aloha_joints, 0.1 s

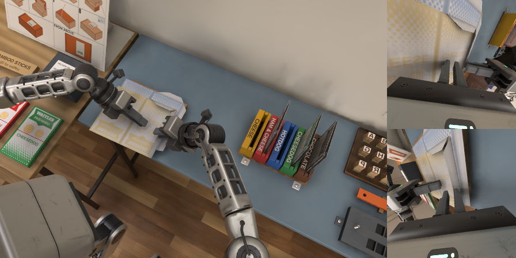R joints 88 17 -91 74 -52 58 -148, 478 89 48, -17 72 -67, 15 -66 -74, 12. L joints 77 61 -77 103 111 -58 48, 473 161 40, 18 -66 -73, 16 -71 69, 10. Torso joints 195. Base. Camera 254 -224 906, 32 26 -91, 63 -77 0
[1.341, 1.071, -1.341, 1.804, 1.937, -1.005, 0.833, 0.09, 1.533, 0.296, -1.585, 1.289, -0.915, 1.008, -2.590, 0.11, 0.195, 0.000, 0.000, 0.000]

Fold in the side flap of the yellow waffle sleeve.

[1.326, 1.053, -1.362, 1.789, 1.924, -1.010, 0.831, 0.11, 1.505, 0.293, -1.592, 1.289, -0.927, 0.989, -2.603, 0.11, 0.194, 0.000, 0.000, 0.000]
